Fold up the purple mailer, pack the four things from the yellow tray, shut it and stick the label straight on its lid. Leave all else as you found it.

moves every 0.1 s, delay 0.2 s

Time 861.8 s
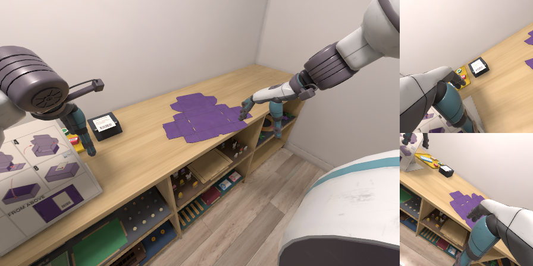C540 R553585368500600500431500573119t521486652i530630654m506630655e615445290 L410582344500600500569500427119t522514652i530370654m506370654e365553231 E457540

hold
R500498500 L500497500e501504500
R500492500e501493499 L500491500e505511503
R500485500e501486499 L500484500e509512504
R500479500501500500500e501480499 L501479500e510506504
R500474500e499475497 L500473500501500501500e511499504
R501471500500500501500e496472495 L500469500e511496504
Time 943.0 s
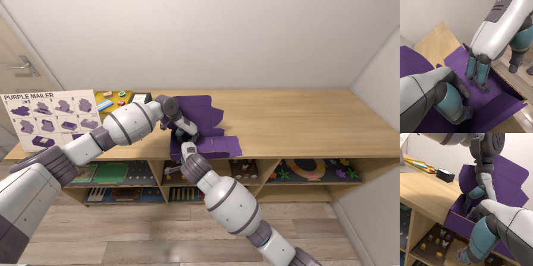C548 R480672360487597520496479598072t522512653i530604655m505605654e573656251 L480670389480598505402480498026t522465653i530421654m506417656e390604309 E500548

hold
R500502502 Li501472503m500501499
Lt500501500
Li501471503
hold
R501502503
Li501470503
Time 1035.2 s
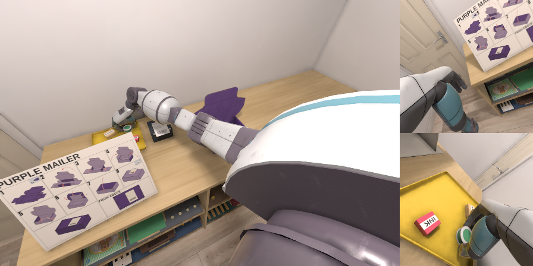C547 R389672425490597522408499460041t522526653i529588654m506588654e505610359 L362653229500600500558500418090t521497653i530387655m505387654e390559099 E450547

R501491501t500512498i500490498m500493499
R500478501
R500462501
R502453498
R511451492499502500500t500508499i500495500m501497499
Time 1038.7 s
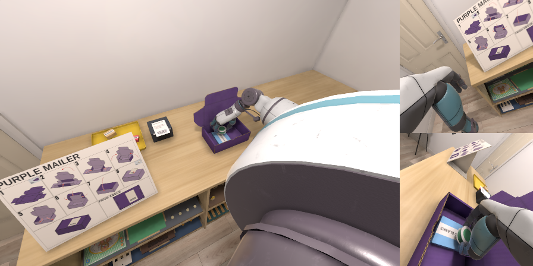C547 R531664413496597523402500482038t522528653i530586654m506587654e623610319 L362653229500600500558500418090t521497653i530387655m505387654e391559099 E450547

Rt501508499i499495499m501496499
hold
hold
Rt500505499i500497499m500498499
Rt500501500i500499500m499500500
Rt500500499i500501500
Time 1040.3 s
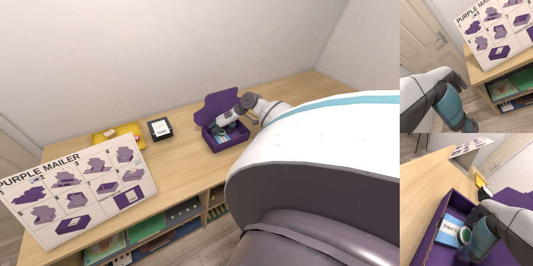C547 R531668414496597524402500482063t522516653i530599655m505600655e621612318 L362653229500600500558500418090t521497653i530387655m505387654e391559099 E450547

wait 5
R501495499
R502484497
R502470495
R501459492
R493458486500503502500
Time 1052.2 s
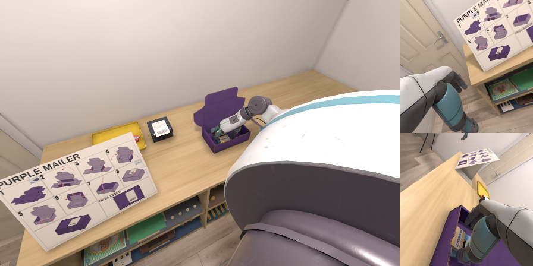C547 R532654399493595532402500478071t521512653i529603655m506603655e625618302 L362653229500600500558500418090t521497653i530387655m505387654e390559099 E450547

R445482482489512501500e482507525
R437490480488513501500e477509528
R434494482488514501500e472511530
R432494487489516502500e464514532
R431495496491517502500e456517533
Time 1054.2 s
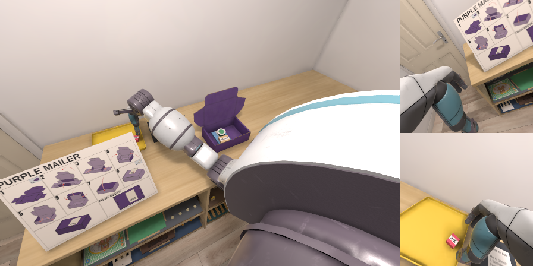C547 R411652406483598492459500591073t521512653i529605655m506604655e522642330 L362653229500600500558500418090t521497653i530387655m505387654e391559099 E450547

hold
hold
hold
hold
R496512499500501500500t500503500i500497500m500497500
R493524497500502500500t500505500i500495500m500495500
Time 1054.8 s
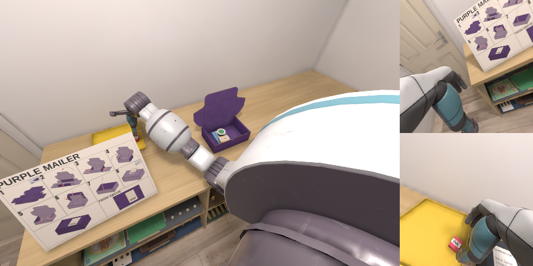C547 R410653406482598493461500592073t521512653i529605655m506604655e521642329 L362653229500600500558500418090t521497653i530387655m505387654e391559099 E450547

R491533496500502500500t500505500m500495500
R492533498500502500500t500506500i500495500m500494500
R495531499t500507500i500493500m500492500
R499527499t500509500i500490500m500490500
R501516500501501500500t500510500i500489500m500489500
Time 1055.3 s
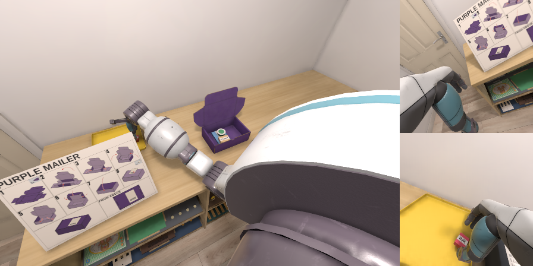C547 R407665405483598493463500593062t521517653i529600655m506599655e519644325 L362653229500600500558500418090t521497653i530387655m505387654e391559099 E450547

Rt500510500i500489500m500489500
Rt500510500i501489500m500489500
Rt500510500i501489500m500489500
Rt500497500i500500499m500495500
Rt501505498i499496498m500500499
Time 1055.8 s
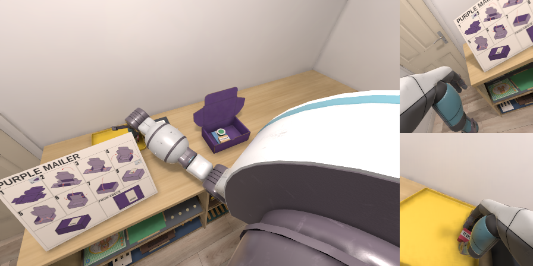C547 R406672405482598494464499593034t521530654i530585655m506583655e520645323 L362653229500600500558500418090t521497653i530387655m505387654e390559099 E450547

Rt501512497i499493498m500499498
Rt501517496i500490498m500498499
Rm500497499
Rm500496499
R500499500
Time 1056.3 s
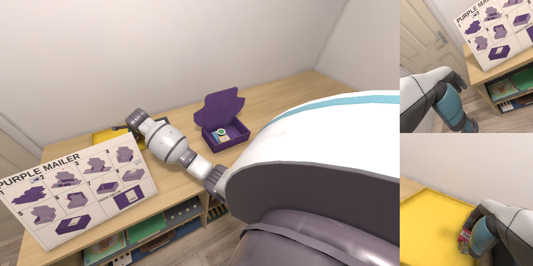C547 R406672405482598494464499593031t521530653i530583655m506581654e520645323 L362653229500600500558500418090t521497653i530387655m505387654e390559099 E450547

R501490500
R502477501
R505460503
R511451504e502490517
R523450503498499497500
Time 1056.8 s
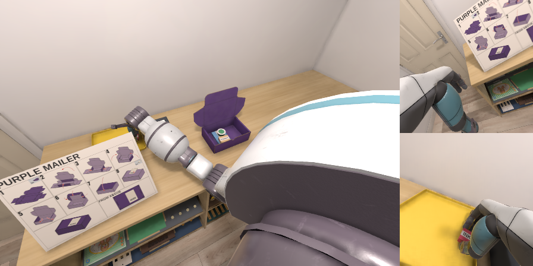C547 R407667405482598494464500593031t521531653i530583655m506581654e520645323 L362653229500600500558500418090t521497653i530387655m505387654e391559099 E450547

R536455500497497494500
R550468496496496490500
R561481492495496487500
R567490488496495488500
R568494485497495490500t503514497
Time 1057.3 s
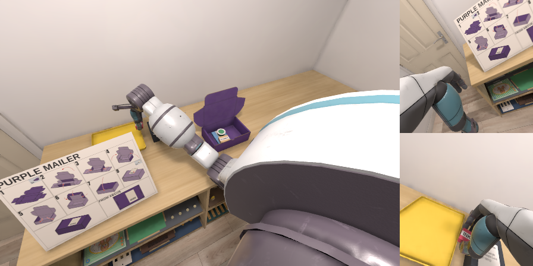C547 R425644405492599490461506592031t521531653i530583655m506581654e530640334 L362653229500600500558500418090t521497653i530387655m505387654e391559099 E450547

R569499482498496493500
R568501479499496496500
R568504477500496498500
R569505476501496499500
R570506478501497500500
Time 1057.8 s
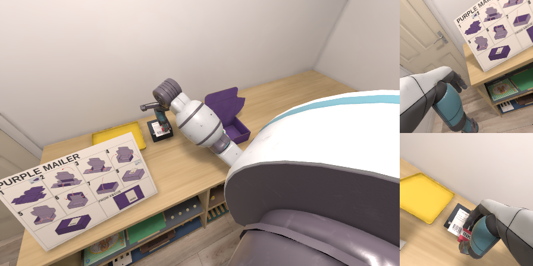C547 R457642397504599488456513589031t521530653i530583655m506581654e552642331 L362653229500600500558500418090t521497653i530387655m505387654e391559099 E450547

R570506483501497501500
R569506494500497503500
R568506505500498504500
R566505517500498504500
R564505524500498505500
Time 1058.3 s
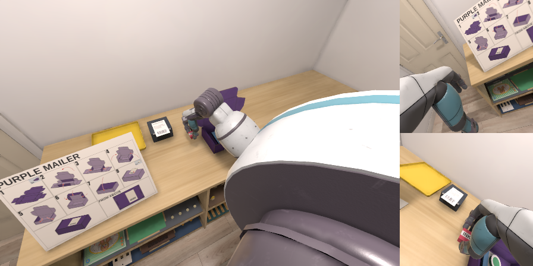C547 R497644389501600491450509586031t521530653i530583655m506581654e592641308 L362653229500600501558500418090t521497653i530387655m505387654e390559099 E450547

R562504528499499506500e525492479
R561505529499499506500e519493484
R560504529500499505500e517493489
R559506528500499505500
R550513525500499505500
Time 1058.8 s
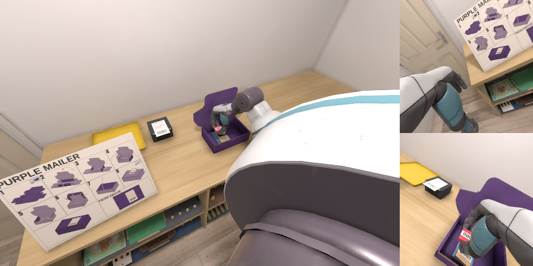C547 R526646401492599490447504585031t521530653i530583655m506581654e603637299 L362653229500600500558500418090t521497653i530387655m505387654e390559099 E450547

R538522522500500504500
R521533515
R507539509
R499538504501500499500
R498533503
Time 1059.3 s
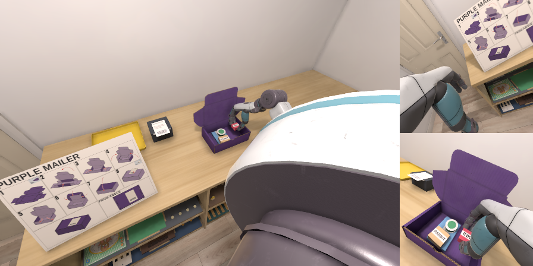C547 R549657413483598489446500584031t521530653i530583655m506581654e607636295 L362653229500600500558500418090t521497653i530387655m505387654e390559099 E450547

R498526501
R499520500e492506495
R500511500
R500504500
hold
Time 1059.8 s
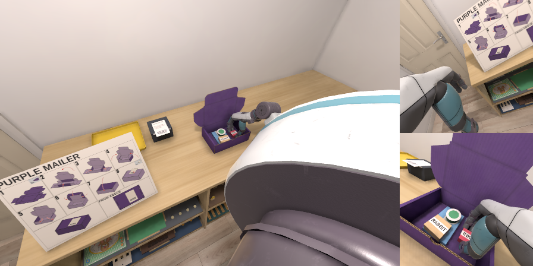C547 R548672414484598490445500584031t521530653i530583655m506581654e603639293 L362653229500600500558500418090t521497653i530387655m505387654e390559099 E450547

hold
R500500500
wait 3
Rt502512498i499491498
Rt501505499i500496499m500498499
Rt500499500i501500500m500501500
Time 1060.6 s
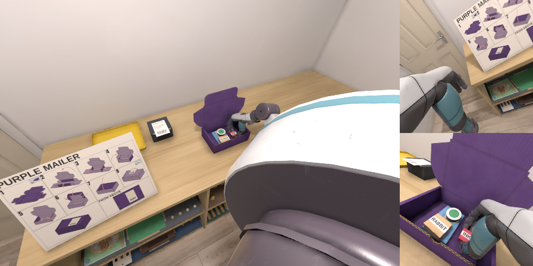C547 R549672414484598490446500584031t521530653i530583655m506581654e604639293 L362653229500600500558500418090t521497653i530387655m505387654e391559099 E450547

Ri500501500
Ri500501500m500501500
Rt500500499i500501500m500502500
Rt500498500i500503500m500503500
Rt500494500i500507500m500509500
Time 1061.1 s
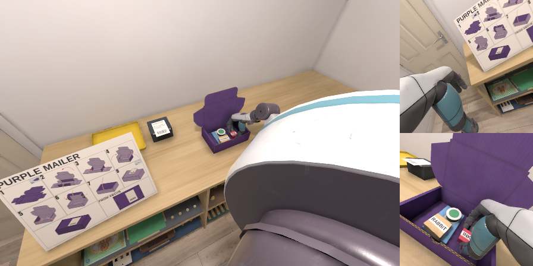C547 R549672414484598490446500584035t521528653i530585655m506582654e604639293 L362653229500600500558500418090t521497653i530387655m505387654e390559099 E450547

Rm500511500
Rt500497500m500510500
Rt500501500i500501499m500507500
Rm500504501
Ri500499500m500502501
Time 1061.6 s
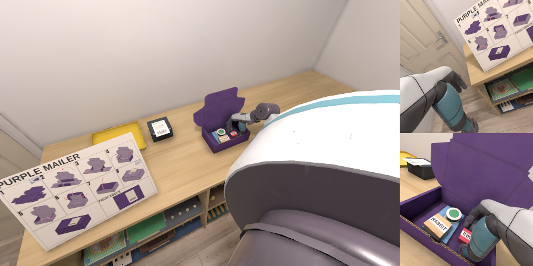C547 R549672414484598490446500584049t521523653i530592655m506593654e604639293 L362653229500600500558500418090t521497653i530387655m505387654e390559099 E450547

Rm500500501
Rm500499500
R501492499m499498500
R502480496m499498500
R503464493m500497500
R503454491t500498500i500502500m501500500
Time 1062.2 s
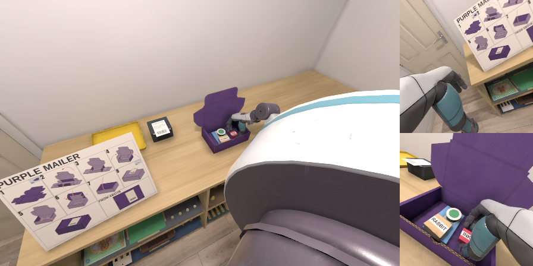C547 R549669414484598490446500584047t521525653i530591655m506594654e605638293 L362653229500600500558500418090t521497653i530387655m505387654e391559099 E450547

R495452485501496499500t500494500i500506500m501504500
R483457477501492498500t500491500i500509500m500508500
R468467467503486497500t500489500i500511500m500510500e507494501
R456476460504482496500t500489500i500511500m500511500e504497500
R450483456504480496500t500489500i500511500m500511500
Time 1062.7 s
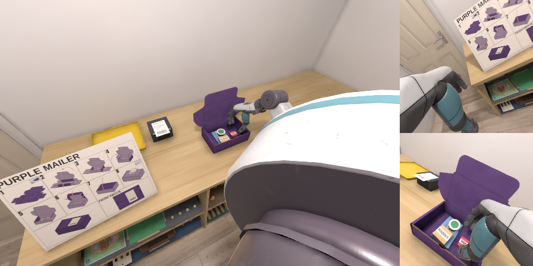C547 R547649407486599491441499581056t521520653i530596655m506597655e610634294 L362653229500600500558500418090t521497653i530387655m505387654e390559099 E450547

R449484456504479496500t500489500i500511500m500511500
R452485459504480496500t500491500i500509500m500509500
R457487463504482496500m500505500
R467491471503486497500e498497512
R477494480502490499500e497499509
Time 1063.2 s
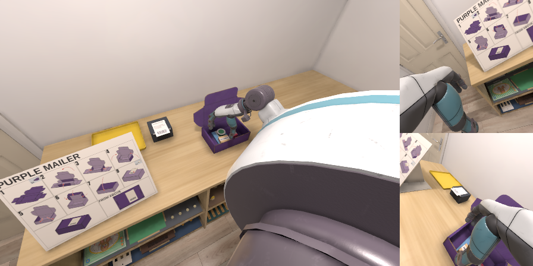C547 R523638386497600497417499556090t521503653i530614655m506614655e613631296 L362653229500600500558500418090t521497653i530387655m505387654e391560099 E450547

R487497490
R496499497499498500500
R499499500
hold
hold
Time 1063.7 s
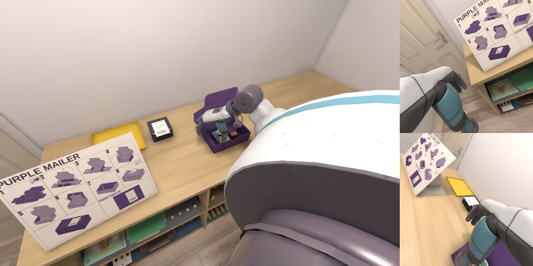C547 R513635377500600500410500543094t521501653i530616655m506615655e613630301 L362653229500600500558500418090t521497653i530387655m505387654e391559099 E450547

hold
hold
R499499500
hold
hold
hold
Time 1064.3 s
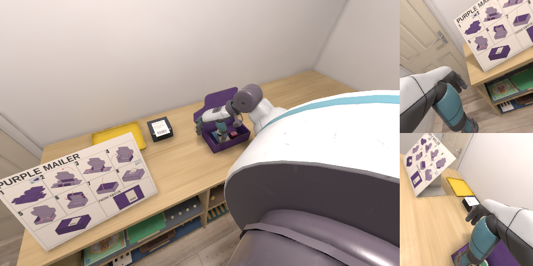C547 R512635377500600500410500543094t521501653i530616655m506615655e612630301 L362653229500600500558500418090t521497653i530387655m505387654e390559099 E450547

hold
B499498499
B498494497
B496491494
R502501501 B495488492
B494484491
B493481489
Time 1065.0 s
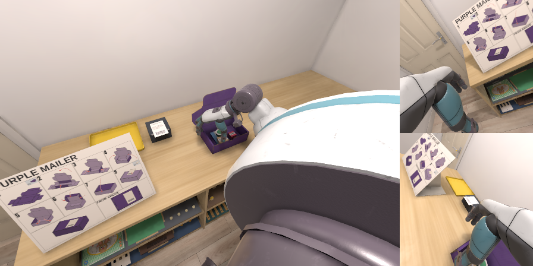C547 R512635377501600500410501543094t521501653i530616655m506615655e613630302 L362653229500600500558500418090t521497653i530387655m505387654e391559100 E450547

B491478487
B490476486
B489473484
B488471483
B487469481
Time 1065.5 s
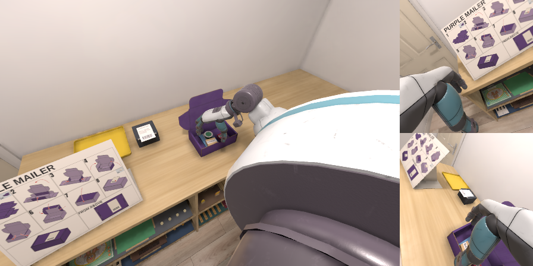C547 R512635377500600500410500543094t521501653i530616655m506615655e615630301 L362653229500600500558500418090t521497653i530387655m505387654e391559101 E450547

B486467480
B485465479
B485463478
B484462477
B484461477
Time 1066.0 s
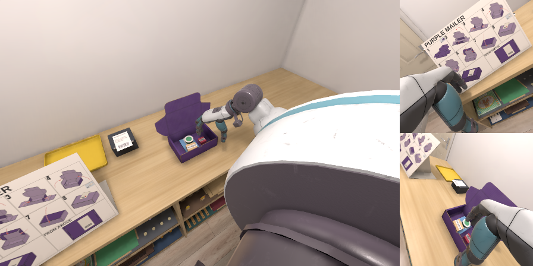C547 R512635377500600500410500543094t521501653i530616655m506615655e615630301 L362653229500600500558500418090t521497653i530387655m505387654e392559101 E450547

B484461477
B484460476
B483460476
B483460476
B483461477
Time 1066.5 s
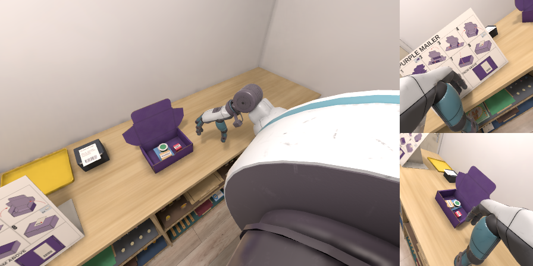C547 R512635376500600500410500543094t521501653i530616655m506615655e612630301 L362653229500600500558500418090t521497653i530387655m505387654e391559099 E450547

B484461477
B484462477
B485463478
B486465479
B486467480
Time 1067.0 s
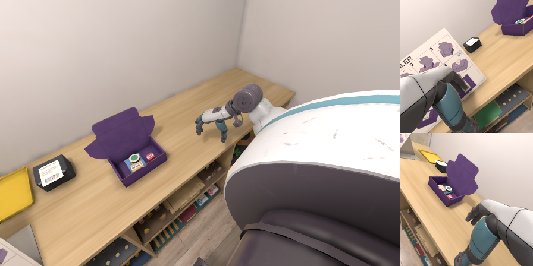C547 R512635376500600500410500543094t521501653i530616655m506615655e615630301 L362653229500600500558500418090t521497653i530387655m505387654e391559101 E450547

B487469481
B488471483
B489473484
B490476486
B492479487
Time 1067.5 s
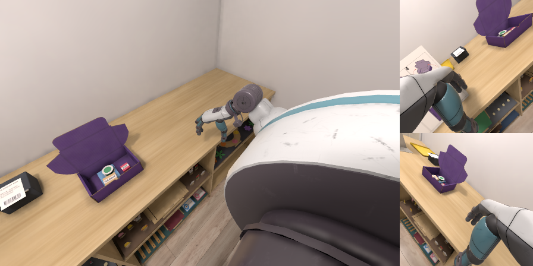C547 R512635376500600500410500543094t521501653i530616655m506615655e612630301 L362653229500600500558500418090t521497653i530387655m505387654e390559099 E450547

B493482489
B494485491
B495488493
B496491495
B498494497
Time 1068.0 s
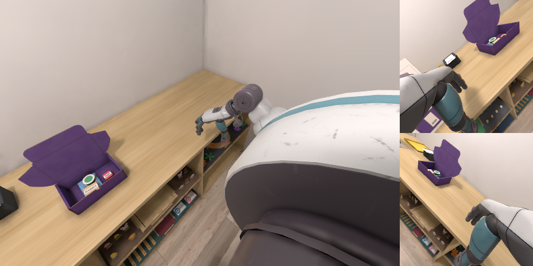C547 R512635376500600500410500543094t521501653i530616655m506615655e613630301 L362653229500600500558500418090t521497653i530387655m505387654e391559100 E450547

hold
hold
hold
hold
hold
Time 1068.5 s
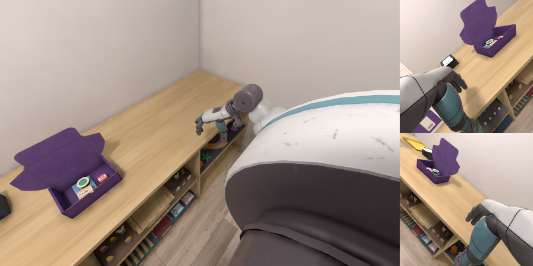C547 R512635376500600500410500543094t521501653i530616655m506615655e612630301 L362653229500600500558500418090t521497653i530387655m505387654e390559099 E450547

hold
hold
hold
hold
E508500
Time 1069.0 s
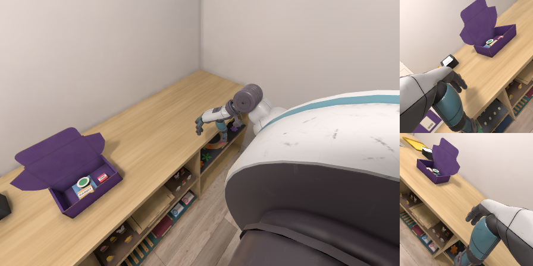C547 R512635376500600500410500543094t521501653i530616655m506615655e612630301 L362653229500600500558500418090t521497653i530387655m505387654e390559099 E450547

E530502
E562504
E596506
E622507
E637508
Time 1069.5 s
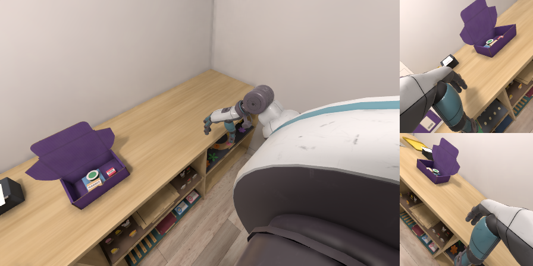C547 R533635373500600500417500555094t521501653i530616655m506615655e621630284 L363653249500600500545500411090t521497653i530387655m505387654e372559117 E458547

E637508
E622507
E594505
E557503
hold
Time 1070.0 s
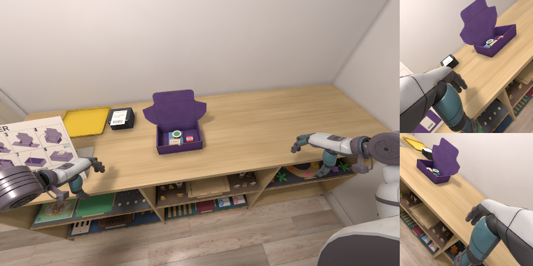C549 R610634327500600500465500594094t521501653i530616655m506615655e629629203 L399652326500600500485500401090t521497653i530387655m505387654e329558213 E494549

hold
hold
hold
hold
hold
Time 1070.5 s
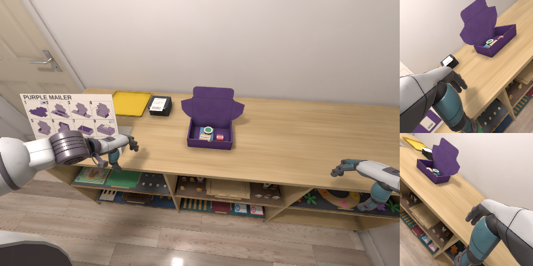C550 R626634304500600500484500599094t521501653i530616655m506615655e621629179 L420652344500600500465500406090t521497653i530387655m505387654e329558247 E506550

R491499507501497499500t500503500i500499500m500498500 L507496504500504500500t500498500i500502500m500502500
R480498515503492498500t500507500i500495500m500495500 L516491509499509500500t500494500i500505500m500505500
R467496526505487497500t500510500i500492500m500492500 L525486515499515499500i500508500
R457495534506484497500t500506500i500490500m500490500 L533483519499520499500t500495500i500505500m500505500
R451495538507482497500t500505500i500496500m500495500e510504535 L539479523499523498500t500495500i500505500m500505500
R450495539507481497500t500504500i500496500m500495500e509505540 L543477524498525498500t500495500m500505500
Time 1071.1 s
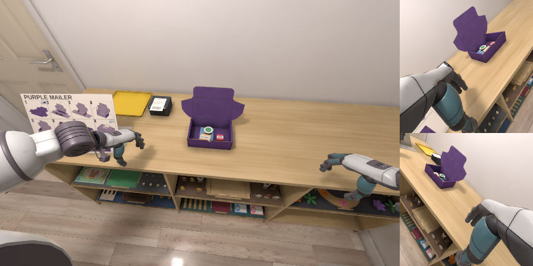C550 R616633312503600505471496596081t521508653i530609655m506609655e623629183 L427648348500600499451500413080t521492653i530393655m506391654e331566250 E506550

R449495539508480497500t500502500i500499500m500499500e508505543 L544475525499526498500t500498500m500501500
R449494540508480497500t501506500i500495500m500497500e507504546 L544476525499526498500t500490500i500507500m500503500
R449495540508480498500t500501500i500498500m500499500e504505549 L543476525499526498500t500499500i500501500m500501500
R449493540508480498500t500504500i500498500m500498500e500505552 L543475526500527499500t500492500i500505500m500504500
R449495539508480497500t500499500m499500500e495506553 L540481527504529499500t500503500i500497500m501500500
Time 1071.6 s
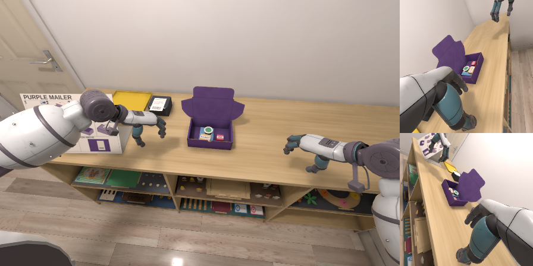C550 R587630335506598520436488576068t522515653i530602655m506603655e629631210 L452634362502600497414500448065t522483653i530400655m506397654e347591275 E506550

R449494541508480497500e491505555 L534483529510531498500t500503500m500499500
R450495541509478497500t500498500m500501500e489503556 L525490528515531497500m500499500
R453495542510475497500e488501556 L517494526519530497500
R464497544511470495500e492495554 L510499525521529497500
R475498546513465494500e495488553 L508499525522528496500
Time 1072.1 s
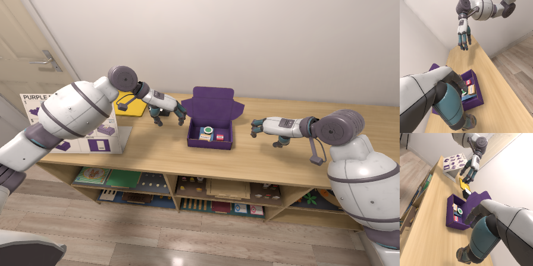C550 R561627356503593536411486544069t521514653i530602655m506603655e626632239 L468626377507599514400507502069t521486653i530397655m506397654e364598295 E506550

R486500547515462493500e496484550 L508501526522528496500
R493503545515461493500e494483549 L508503526521528496500
R497502543514462493500e492482550 L507501525520526496500
R497502540513465494500e489482549 L506501522519523497500
R497501531510473495500 L504501517515518498500
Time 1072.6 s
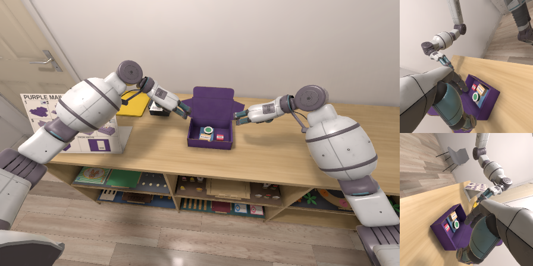C550 R553627379486584553402494483069t521513653i530602655m506603655e623626262 L473626391526588540413504549069t521486653i530397655m506397654e370601300 E506550

R498500520507482496500 L503500512510512499500
R499499509504491498500 L502500505505506499500
R501500502501497499500 L501500500
hold
R500499500
